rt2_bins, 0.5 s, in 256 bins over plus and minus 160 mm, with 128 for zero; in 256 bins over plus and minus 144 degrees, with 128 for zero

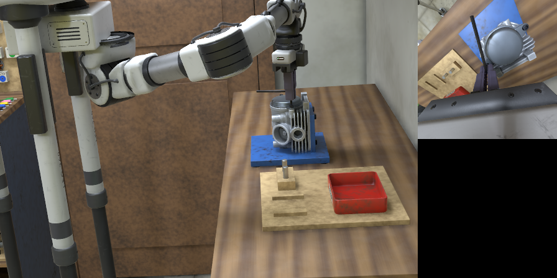R 661 138 175, 0 0 -100, 37 93 0, 4. Base. Camera 628 -1573 657, -10 94 -32, 99 8 -8

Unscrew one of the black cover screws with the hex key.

0 128 128 127 128 128 72 255 128 128 128
